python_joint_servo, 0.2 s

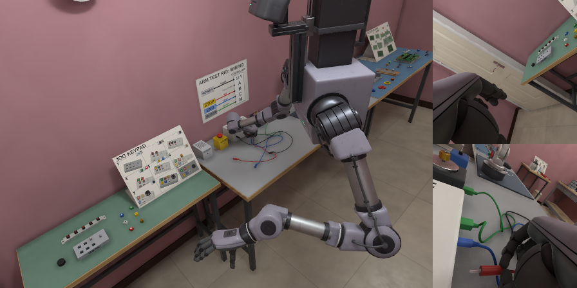R joints -1 34 64 15 -106 159, 208 -616 33, -8 -12 -99, -98 -15 10, 0, tips 14 38 109, 21 52 110, 5 44 69, -11 40 61, -27 38 55. L joints -22 32 128 0 -45 10, 442 383 263, 43 27 -86, -89 26 -37, 96, tips 15 12 123, 26 -105 124, 5 -106 125, -16 -106 122, -40 -102 103. Torso joints 577. Base. Camera 351 886 1067, 5 -82 -58, -99 2 -12
right.servo_j([-0.009, 0.588, 1.117, 0.268, -1.843, 2.778])
right.gripper.move(0.000)
right.move_thumb(0.014, 0.038, 0.109)
right.move_index(0.021, 0.052, 0.110)
right.move_middle(0.005, 0.044, 0.069)
right.move_ring(-0.011, 0.040, 0.061)
right.move_little(-0.027, 0.038, 0.055)
left.servo_j([-0.387, 0.564, 2.234, 0.003, -0.783, 0.181])
left.gripper.move(0.096)
left.move_thumb(0.015, 0.012, 0.123)
left.move_index(0.026, -0.105, 0.124)
left.move_middle(0.005, -0.106, 0.125)
left.move_ring(-0.016, -0.106, 0.122)
left.move_little(-0.040, -0.102, 0.103)
torso.move(0.577)
base.move(0.000, 0.000, 0.000)

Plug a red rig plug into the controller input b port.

right.servo_j([0.015, 0.592, 1.087, 0.270, -1.835, 2.781])
right.move_thumb(0.016, 0.043, 0.106)
right.move_index(0.021, 0.046, 0.106)
right.move_ring(-0.012, 0.040, 0.061)
left.servo_j([-0.385, 0.561, 2.234, 0.004, -0.784, 0.178])
